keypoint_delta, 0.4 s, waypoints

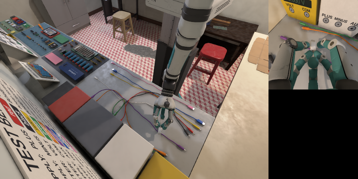R 117 623 237, -21 61 -76, -44 64 63, 23, tips 0 -29 146, 28 -9 147, 5 7 146, 12 -17 93, -8 -3 146. Base. Camera 669, -2 80 60, 100 3 0

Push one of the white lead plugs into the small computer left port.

R418443568424501527447495530t500500500i500500500m498498498r500500500l502501498 B500500500
